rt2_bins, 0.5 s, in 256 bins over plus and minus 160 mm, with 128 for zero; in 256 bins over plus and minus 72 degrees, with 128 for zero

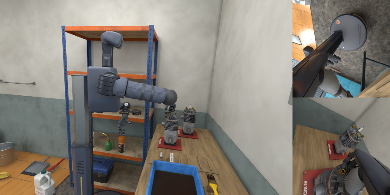R 546 137 255, 0 -1 -100, 85 52 0, 9, tips 17 29 106, 18 63 107, 7 43 66, -10 41 58, -22 41 53. L 198 149 119, 26 -88 -40, 57 -20 80, 96, tips 15 12 123, 21 -106 124, 4 -106 125, -13 -107 122, -28 -104 102. Base. Camera 116 -969 602, 20 96 -18, 98 -19 5

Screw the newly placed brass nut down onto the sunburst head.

0 128 129 128 128 129 206 249 128 132 128 128 125 128 128 128 132 128 127 133 129 126 132 128 128 128 128 128 128 0 128 128 128 128 128 128 128 128 128 128 128 128 128 128 128 128 128 128
